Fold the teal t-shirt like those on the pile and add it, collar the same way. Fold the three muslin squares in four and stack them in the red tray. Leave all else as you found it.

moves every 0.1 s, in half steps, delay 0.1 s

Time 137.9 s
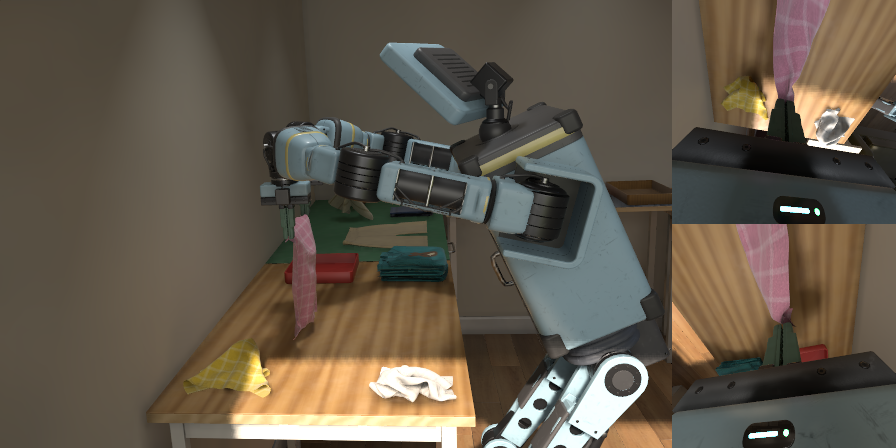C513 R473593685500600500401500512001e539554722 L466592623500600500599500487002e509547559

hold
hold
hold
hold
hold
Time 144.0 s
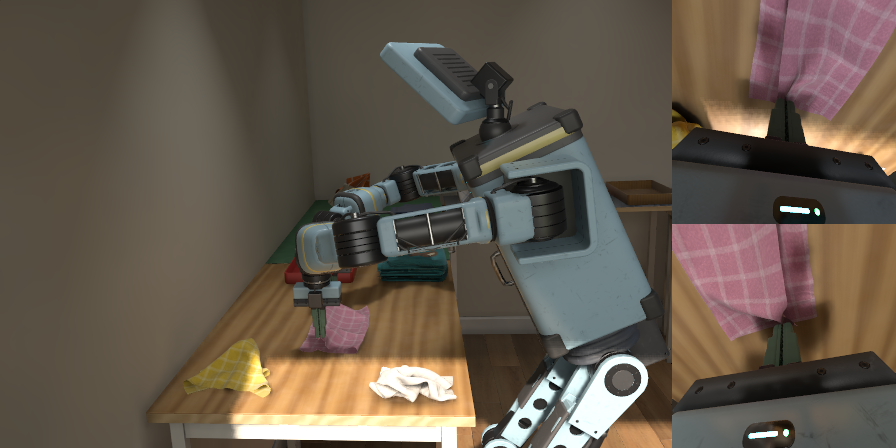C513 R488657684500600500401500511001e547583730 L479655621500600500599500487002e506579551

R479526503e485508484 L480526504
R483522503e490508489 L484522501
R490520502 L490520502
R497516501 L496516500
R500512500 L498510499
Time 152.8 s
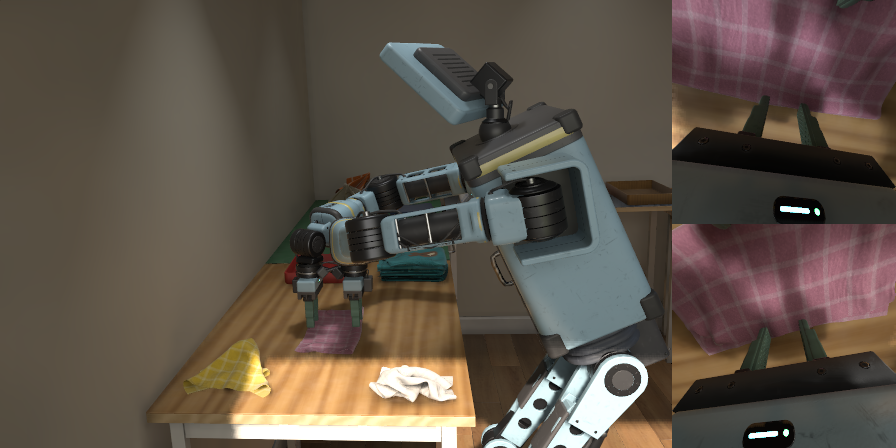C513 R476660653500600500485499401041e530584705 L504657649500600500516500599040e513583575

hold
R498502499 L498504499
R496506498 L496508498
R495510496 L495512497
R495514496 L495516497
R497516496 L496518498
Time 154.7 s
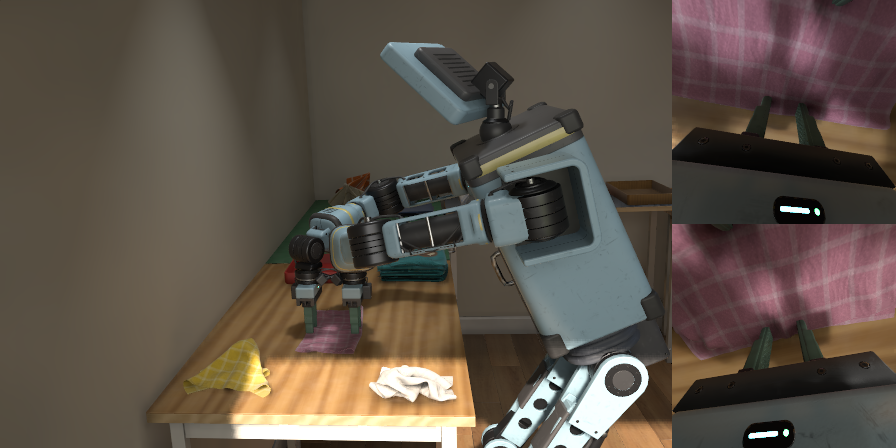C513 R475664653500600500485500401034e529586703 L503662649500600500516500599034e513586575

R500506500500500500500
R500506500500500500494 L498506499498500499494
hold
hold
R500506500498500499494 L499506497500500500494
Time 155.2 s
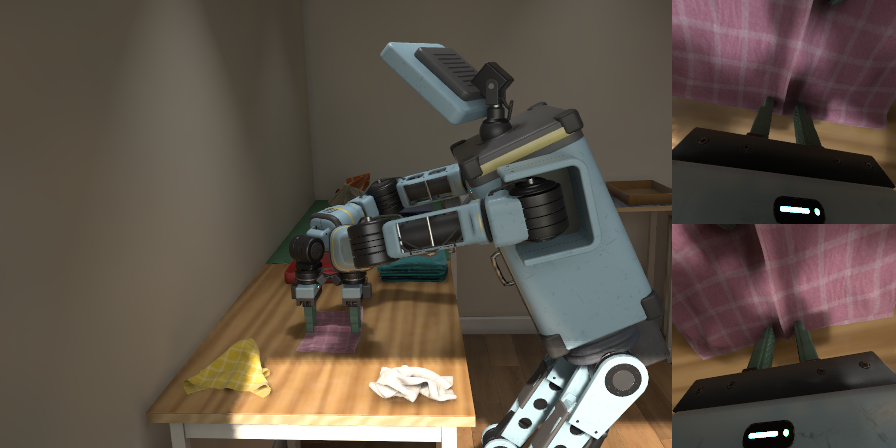C513 R475664653500600500485500401028e529586703 L503662649500600500516500599028e514586575

hold
hold
R500506500500500500494 L499506497498500499494
hold
hold
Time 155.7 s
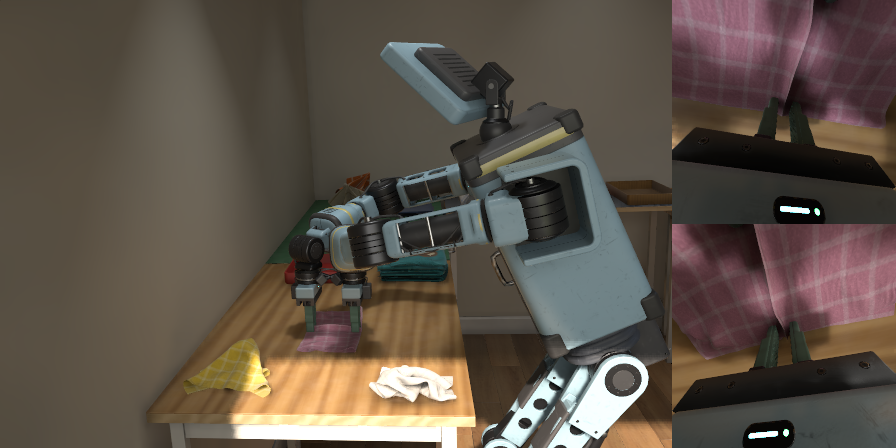C513 R475664653500600500485500401017e529586703 L503662649500600500516500599017e513586575

R500506500500500500494 L501506498500500500494
hold
hold
R500506500498500499496 L499506497498500499496
hold
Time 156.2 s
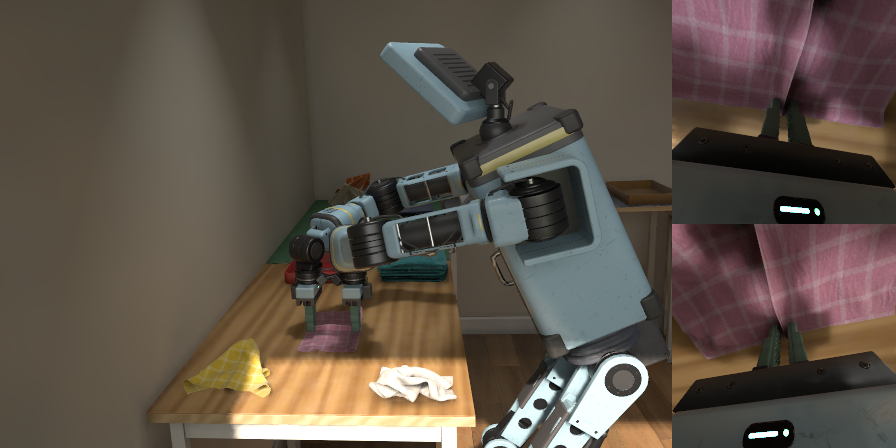C513 R475664653500600500485500401006e529586703 L503662649500600500516500599007e513586575

hold
R500506500500500500495
hold
hold
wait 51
R500502500500500500510
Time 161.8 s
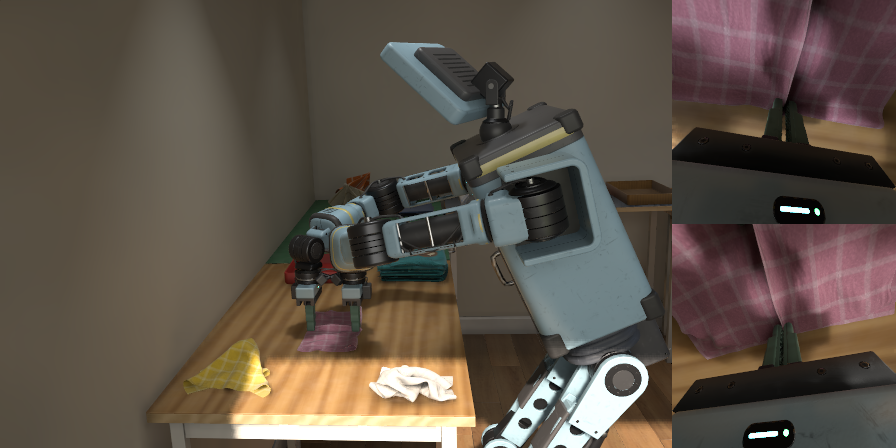C513 R475664652500600500485500401002e529587703 L503662649500600500516500599007e513586575

R502500501500500500518
R500498500
R500494500500502500516
R502494496
R504496497500500500508 L498506499500500500495
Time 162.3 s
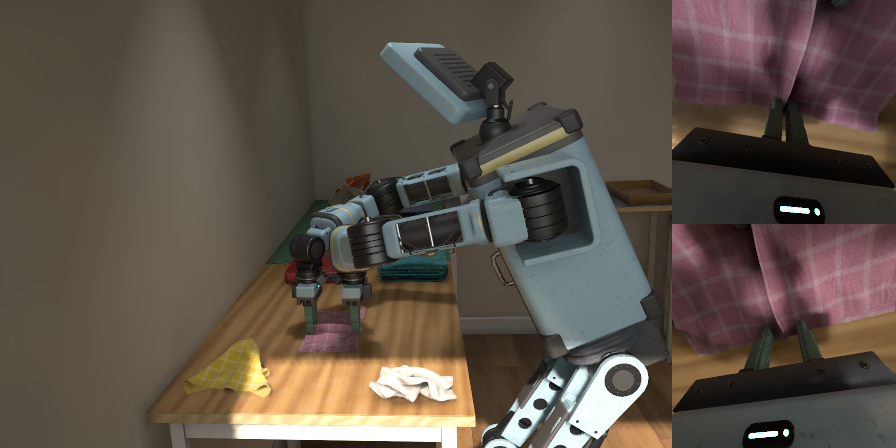C513 R475663652500600500484500401036e529586704 L503662649500600500516500599007e513586575

hold
R500502500
R500506500 L501506498
R501510498
R500510500
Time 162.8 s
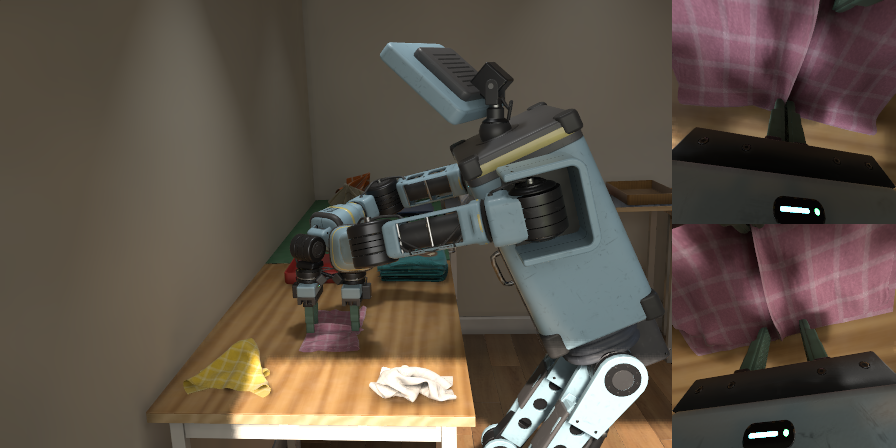C513 R476663652500600500484500401042e529586703 L503662649500600500516500599002e513586575

R500508500
R500508500
hold
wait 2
R500508500498500499495
hold
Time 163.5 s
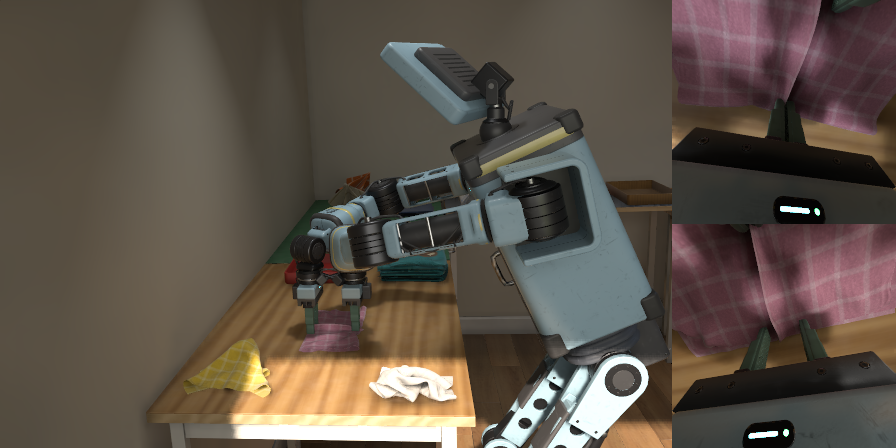C513 R476664652500600500484500401040e529587703 L503662649500600500516500599002e513586575

hold
hold
R500508500500500500494
hold
R500508500498500499495
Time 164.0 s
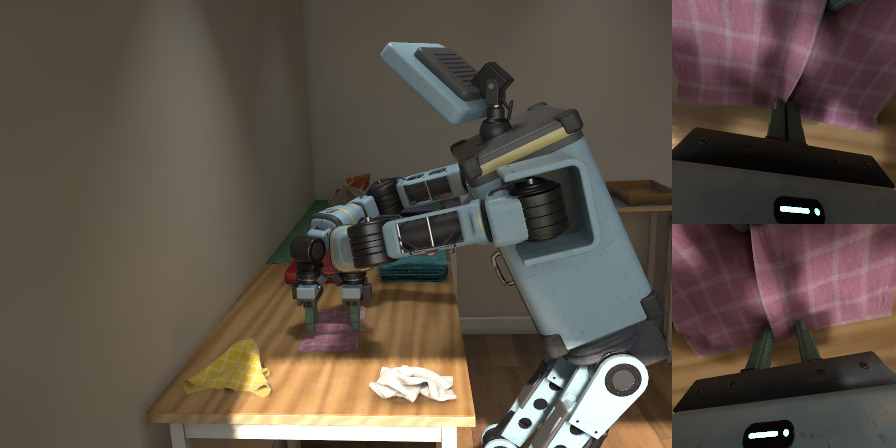C513 R475664652500600500484500401032e529587703 L503662649500600500516500599002e513586575

hold
R500508500498500499497
R500508500500498500494
hold
hold
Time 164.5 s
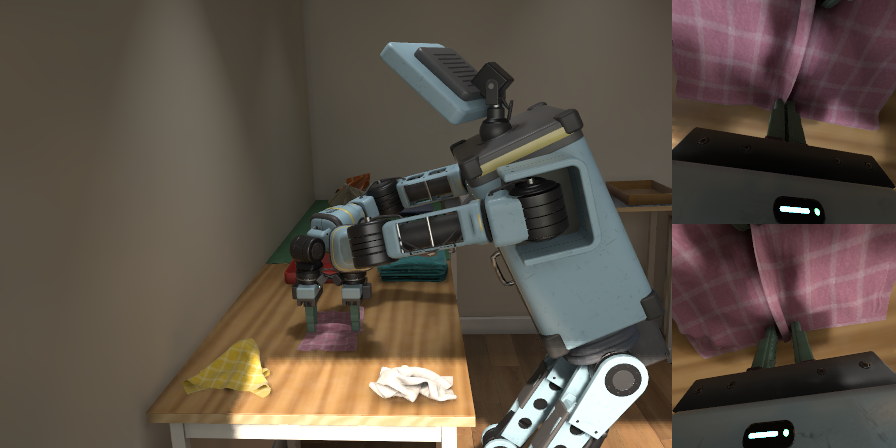C513 R475664652500600500485500401021e529587703 L503662649500600500516500599002e513586575

hold
R500508500498500499494
hold
hold
hold
R502508501500500500495
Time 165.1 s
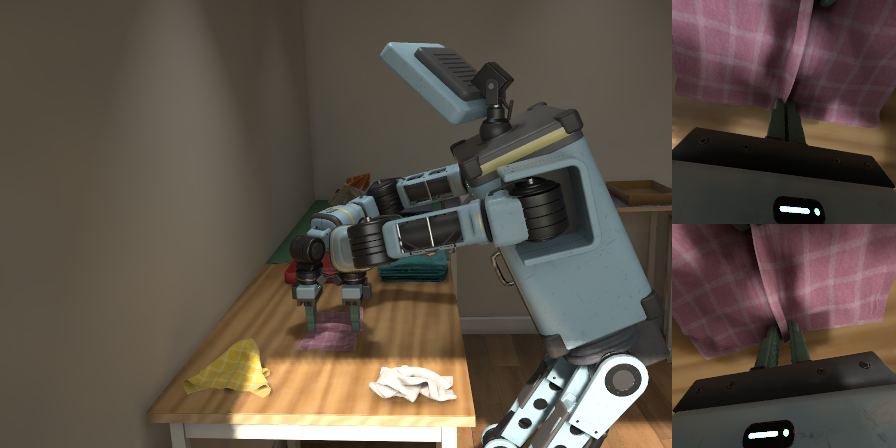C513 R475664652500600500485500401016e529587703 L503662649500600500516500599002e513586575

hold
hold
hold
R501508498498500499496
hold
hold
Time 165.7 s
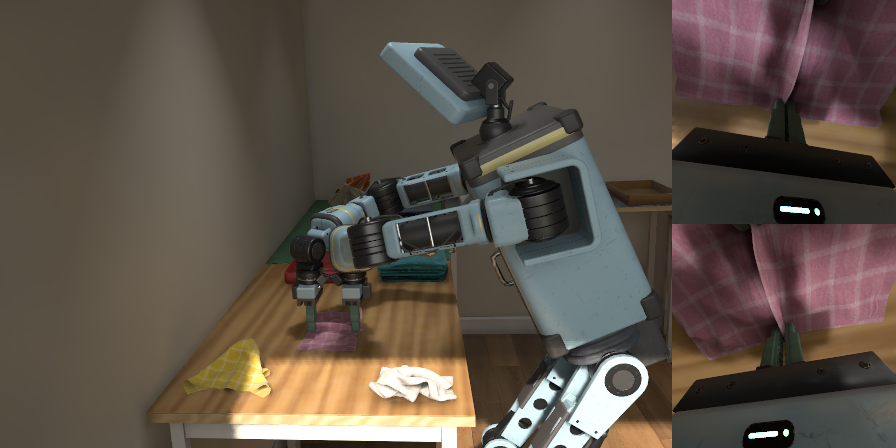C513 R475664652500600500485499401005e529587703 L503662649500600500516500599002e513586575

hold
R502508501500500500495
hold
hold
hold
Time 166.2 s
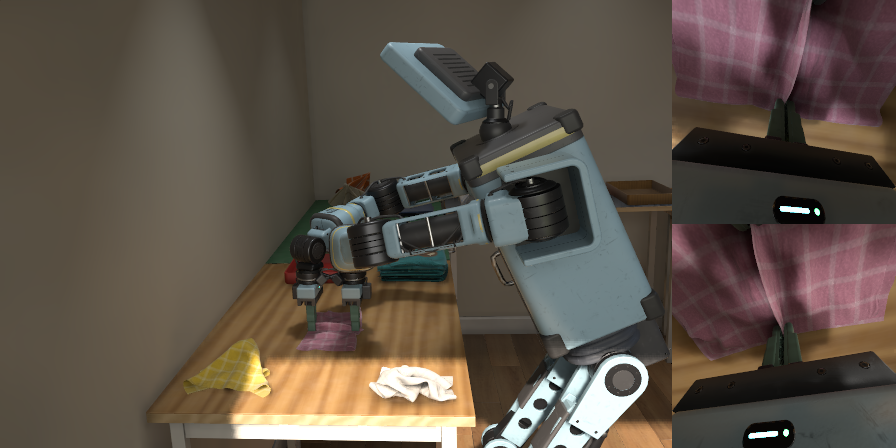C513 R475664652499600500485499401003e529587703 L503662649500600500516500599002e513586575

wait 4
R500500500501498498500 L501498498498498499500e497490501
R500488500 L503488499498496499500
R498470499500496500500e497478505 L503470499500496500500
R497452501500494500500 L503454499502496501500
R500440500499496497500 L501442498499496502500
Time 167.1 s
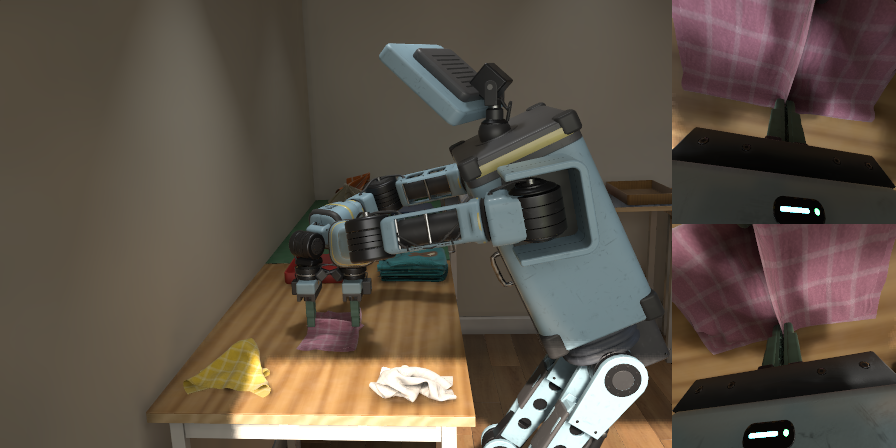C513 R475658652500600500488500401003e529583704 L503656649499600500513500599002e512582574

R500434500 L502434501499498502500
R500428500500500496500 L502428501501500503500
R502424501500502496500 L500424500501502503500
R500418504498506495500e497456505 L499420497500506504500e494448493
R498420508499512493500 L497420496500512504500e495446491
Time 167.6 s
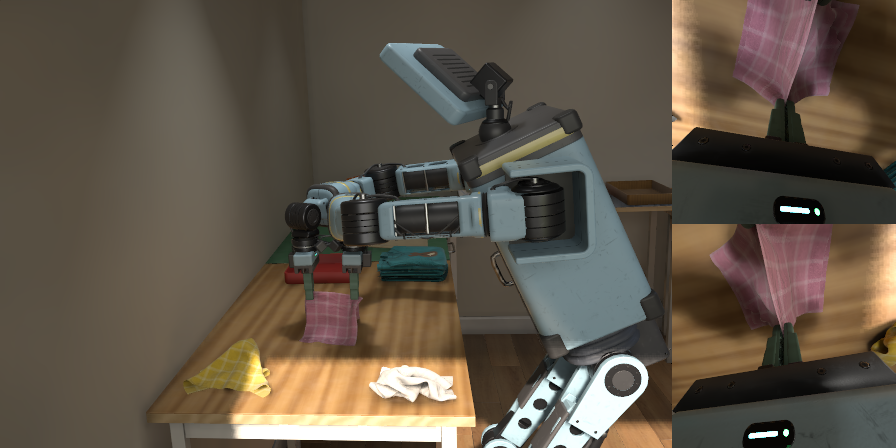C513 R475638652504600499486499401003e528574707 L503636648496600501514500599002e510570571

R498430510498518495500 L495430496500518504500
R498446510498522495500 L493446492498524504500
R496458509499528497500 L487460490498528504500
R494470508497532501500 L485470484497532501500
R493476506497534501500 L482476478497534501500
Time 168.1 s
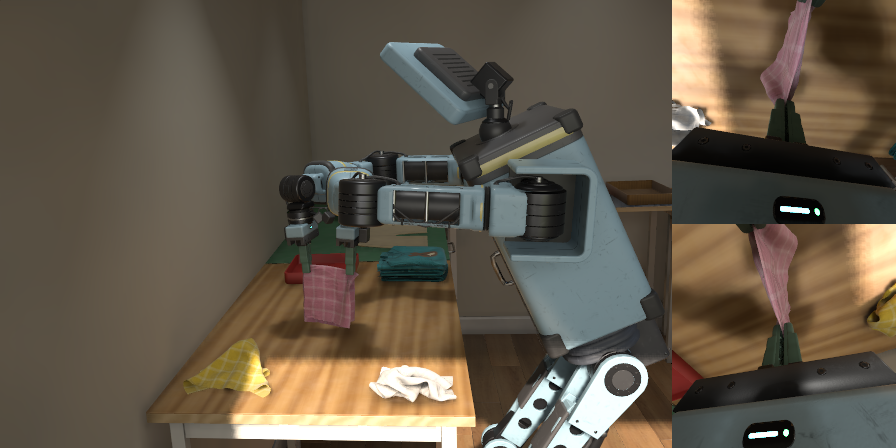C513 R474623655506600496464498407003e529567708 L501622646492600501537502593002e509562568

R493478506497534501500 L478478476497534501500
R494482504497534501500 L474482475497534501500
R494486504496534503500 L474484472497534501500
R492486503496534503500e505488509 L472486471496534503500e495486473
R491486505497534501500 L471488473496534503500e497486474
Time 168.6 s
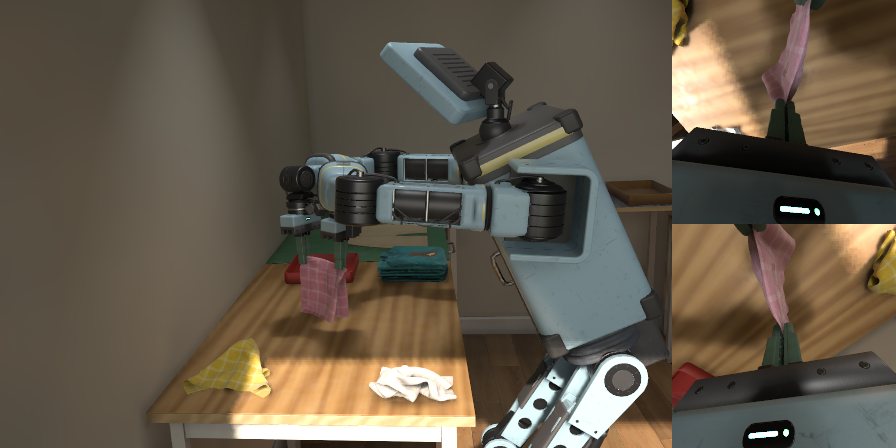C513 R472618656502600492436495423003e530565711 L494617639491600501565505576002e507559561

R492488503497534501500 L470490475497534501500e497492479
R492492503497534501500 L467490476497532501500
R493494501497534501500 L470494479496532503500
R493492501498534504500 L469494481498534504500
R493492501498534504500 L468492483499534502500
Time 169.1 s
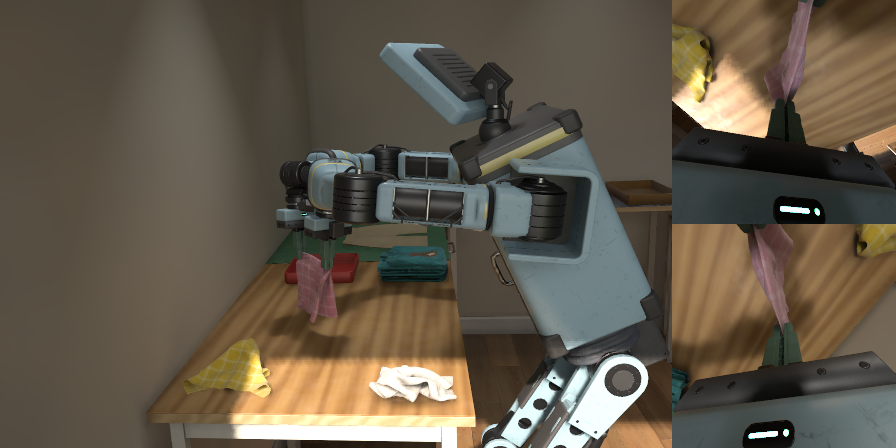C513 R470616656497599490415492448003e531564712 L485614633490599502585508552002e506558555

R494494499499534502500 L468492483499534502500
R495494497499534502500 L466494484498534504500
R495494497498532504500 L465496485498534504500
R493494497498532504500 L465496485498534504500
R494494495499534502500 L462496486498534504500
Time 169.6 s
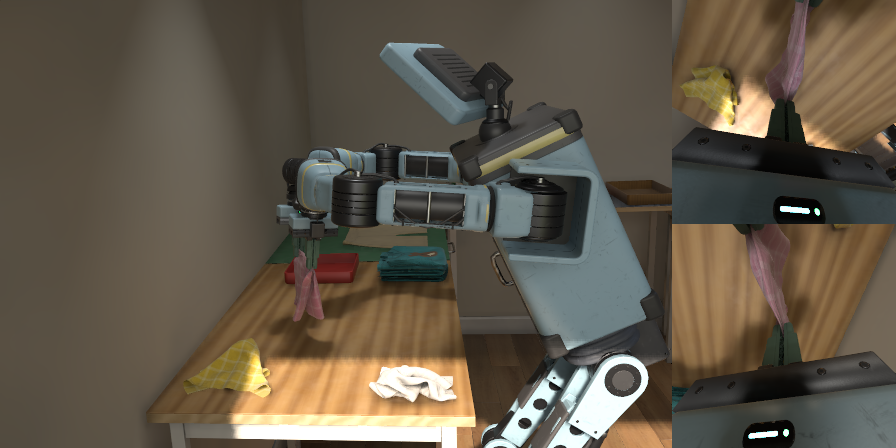C513 R469614656491599490403489477003e531563712 L476613629488599505597511522002e506559552

R494496493501534503500e498488495 L460496487499534502500e500496496
R494496493501534503500 L460496487499534502500
R494498493499530502500 L462496491500530504500
R496500494499528502500 L466498493500526504500
R495500496499522502500 L474500494499522502500
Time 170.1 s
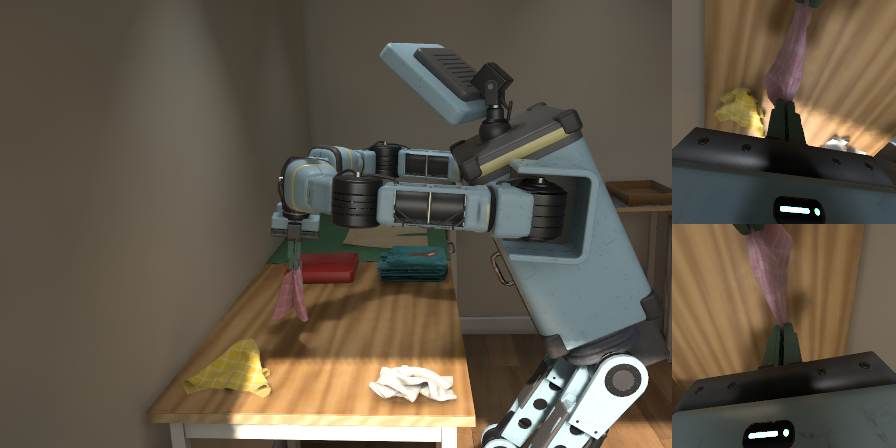C513 R467613654486599494401487507003e530562711 L465612626487599508599513493002e506559551

R497500496499514502500 L484502497499514502500
L492502498499506502500
L498500499500502500500
hold
hold
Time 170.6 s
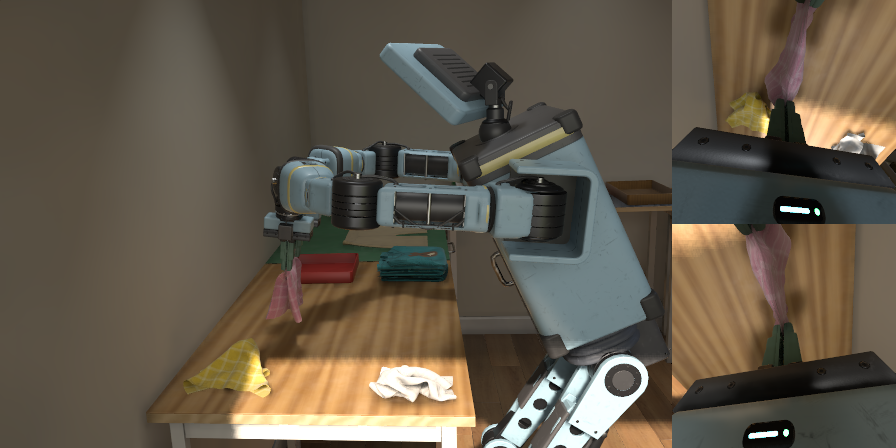C513 R467613653485599494402486513003e530562711 L463612626487599509598514486002e506559552

L498500499
hold
hold
hold
hold
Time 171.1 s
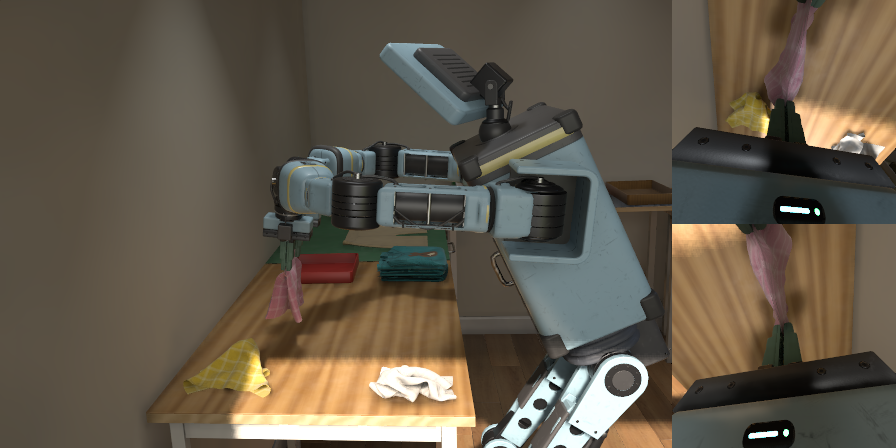C513 R467613653485599494402486513003e530562711 L463612626487599509598514486002e506559552

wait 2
B500498500
B500495500
B500492500
L501500503 B500488500
B501485500
B501482500
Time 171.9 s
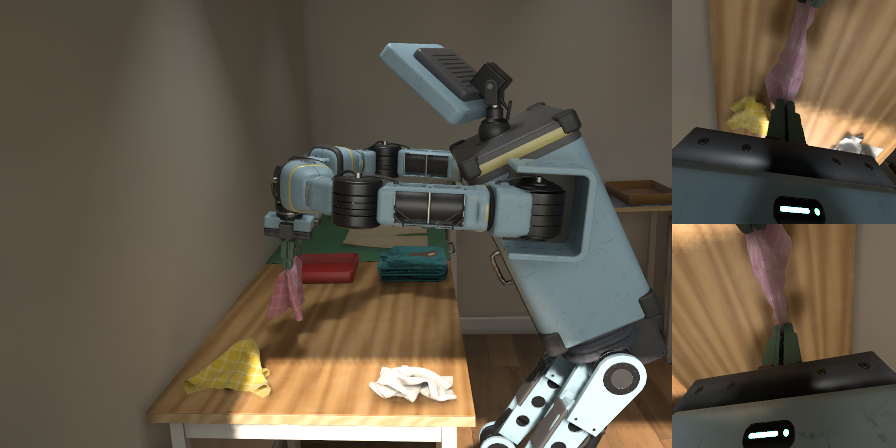C513 R467613657485599495402486513003e531562716 L463612629487599509598514486002e506559557

R499500502 B501479500
B501476500
B501473500
B500471500
B500469499
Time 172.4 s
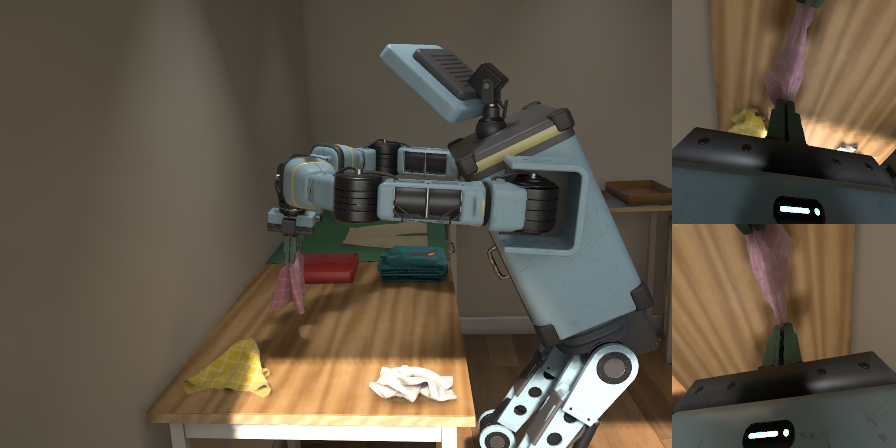C513 R468613670485599495402486513003e532562729 L464612642487599509598514486002e507559571

B501467499
B501465500
B501463500
B501462500
B502462500
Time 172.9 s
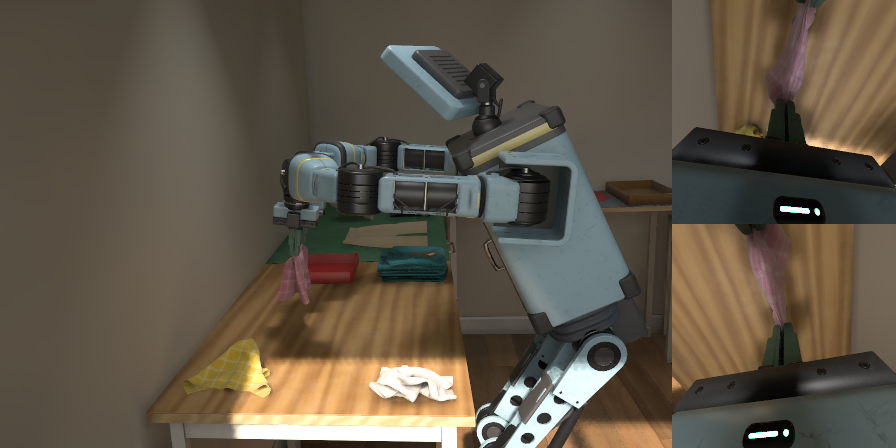C513 R470613690485599495402486513003e534562749 L466612662487599509598514486002e509559590

B502462500
B501461500
B501461500
B501462500
B501463499
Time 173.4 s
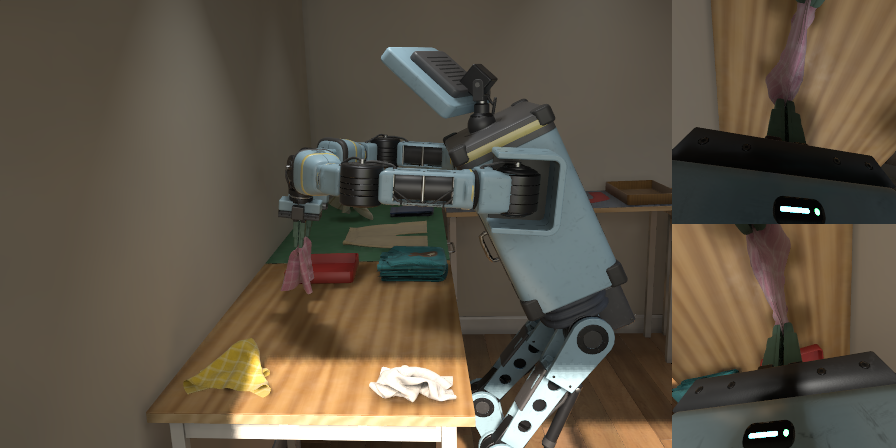C513 R472613711485599494402486513003e535562770 L468612683487599509598514486002e511559611

B501464499
B501465500
B501466500
B501468500
B501471500
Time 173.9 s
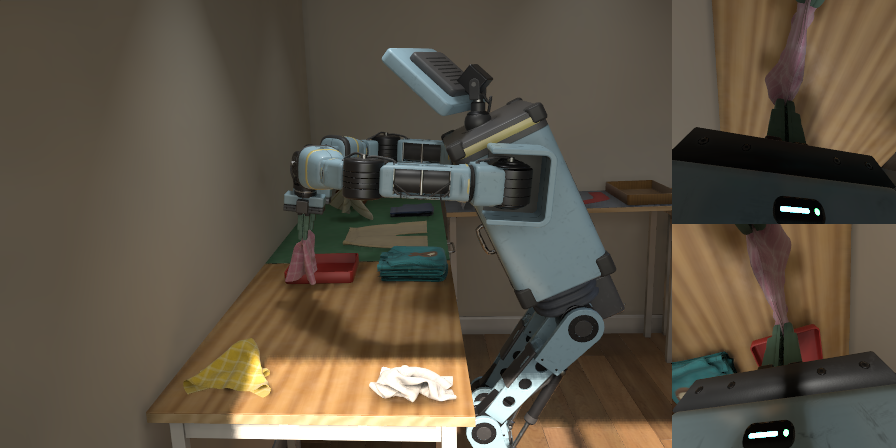C513 R473613730485599494402486514003e537562789 L470612702487599509598514486002e512559630

B501473500
B501476500
B500479500
B500481500
B500484500
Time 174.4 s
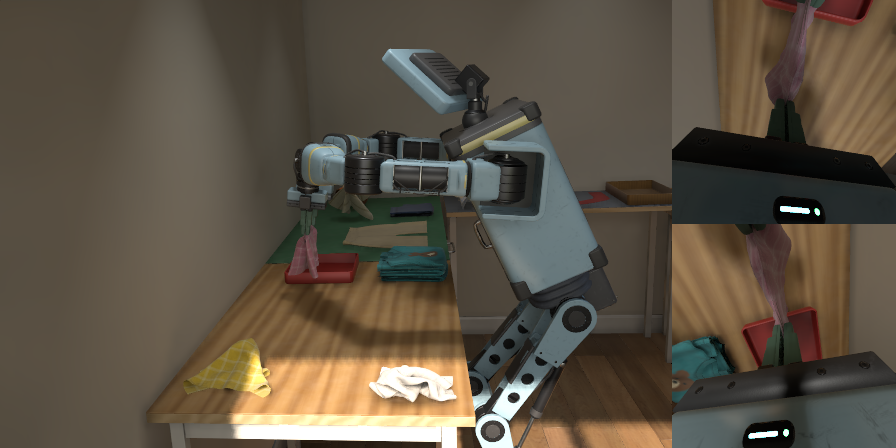C513 R475613744485599494402486514003e538562801 L471612716487599509598514486002e513559643

B501488500
B501491500
B500495500
hold
B500499500
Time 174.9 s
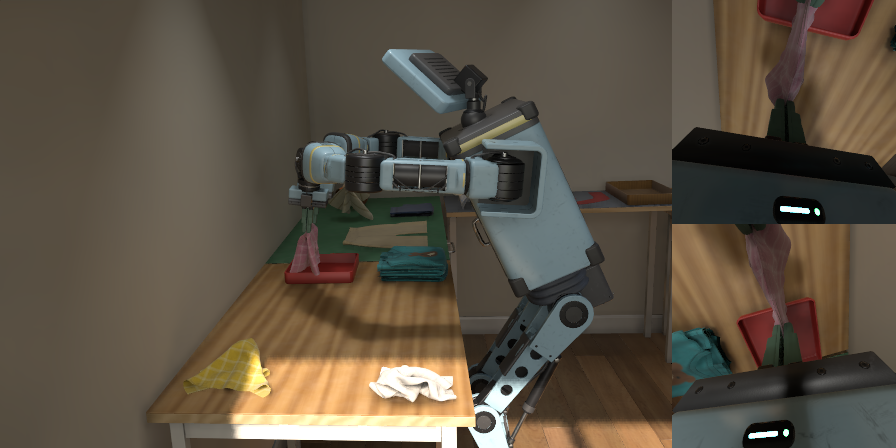C513 R475613749485599494402486514003e539562806 L471612721487599509598514486002e514559647

hold
B500498500
B500496499
B500495500
B500495500
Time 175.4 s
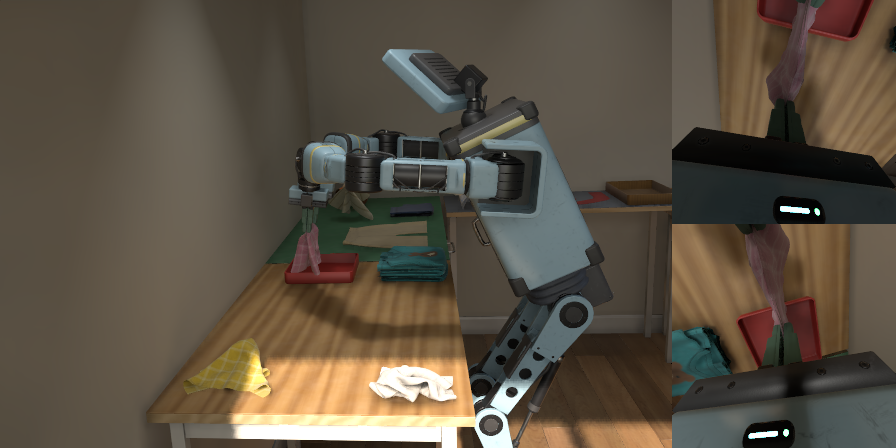C513 R475613750485599495402486514003e539562807 L471612722487599509598514486002e514559649

B500494500
B500493500
B500493500
B501492500
B501492500
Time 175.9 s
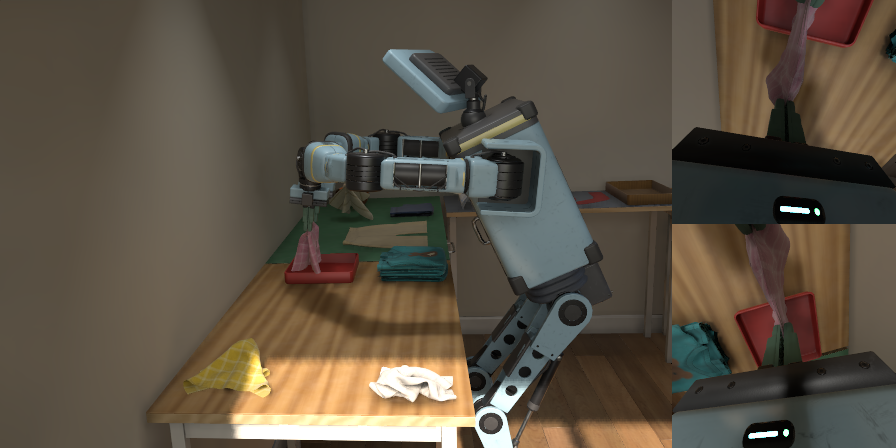C513 R476613754485599495402486514003e539562811 L472612726487599509598514486002e514559652

B500491500
B500490500
B500490500
B500490500
B500490500
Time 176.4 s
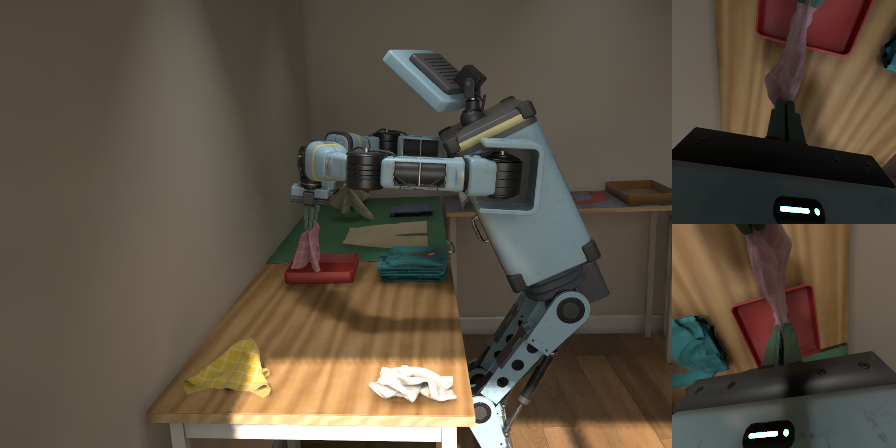C513 R476613759485599494402486514003e540562816 L472612731487599509598514486002e515559658

B501489500
B501489500
B500489500
B500490500
B500490500
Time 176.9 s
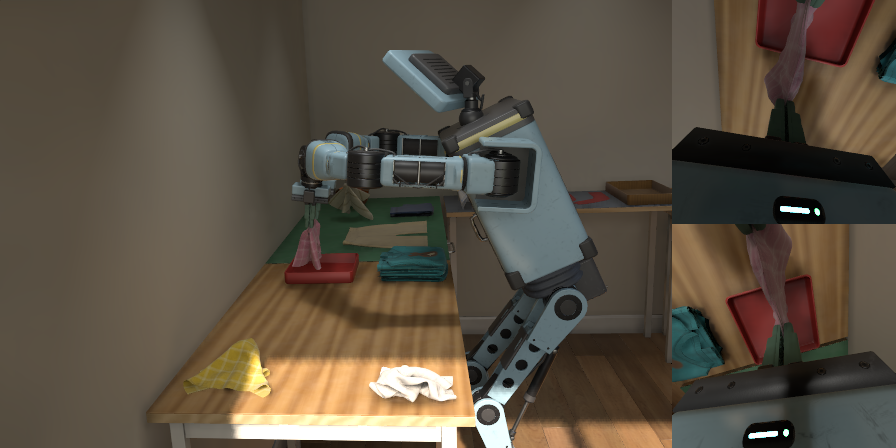C513 R476613765485599494402486514003e540562822 L473612737487599509598514486002e515559663

B500490500
B500490500
B501490500
B501491499
B500492499
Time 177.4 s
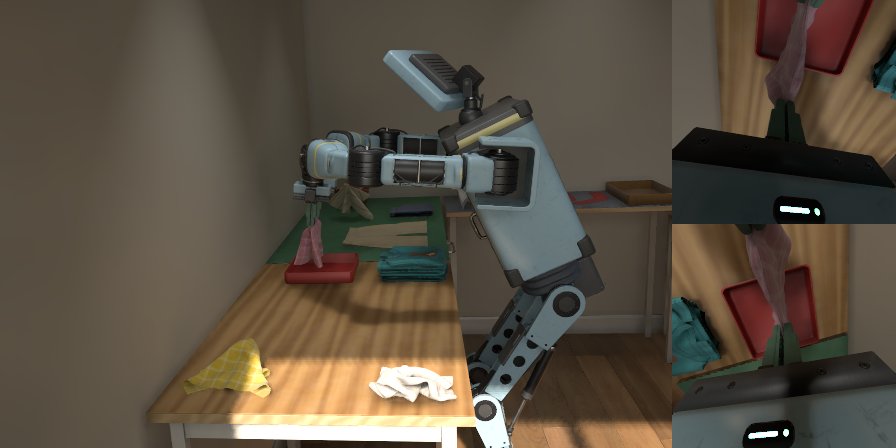C513 R477613770485599495402486514003e541562827 L473612742487599509598514486002e516559669

B500492500
B500493501
B500494500
B500495500
B500495500
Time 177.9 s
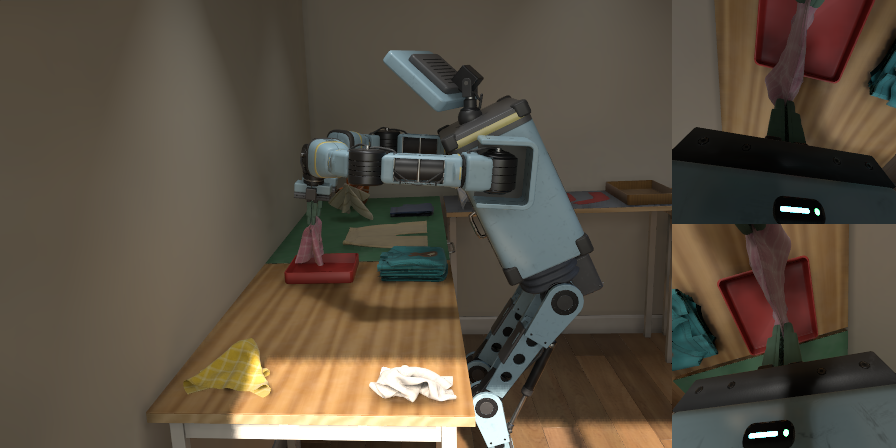C513 R477613774485599495402486514003e541562831 L474612746487599509598514486002e516559672

B500496500
B500497500
B500498500
hold
hold
